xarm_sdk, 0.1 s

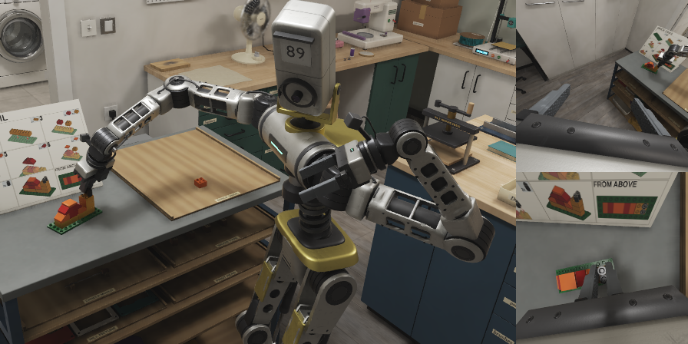R 566 -381 92, 27 -38 -88, -81 -58 0, 14. L 202 344 453, 80 -30 -52, -42 -90 -13, 110. Base. Camera 663 1190 985, -34 -81 -47, -93 35 7
right.set_servo_cartesian([566.2, -381.3, 91.5, 179.8, -27.9, -54.5])
right.set_gripper_position(111)
left.set_servo_cartesian([201.9, 343.6, 453.3, -166.4, -57.7, -36.8])
left.set_gripper_position(850)
base.move(0.0, 0.0, 0.0)

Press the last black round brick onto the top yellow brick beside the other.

right.set_servo_cartesian([566.6, -381.5, 90.7, 179.9, -27.5, -54.5])
right.set_gripper_position(2)
left.set_servo_cartesian([201.8, 343.6, 453.3, -166.4, -57.7, -36.8])
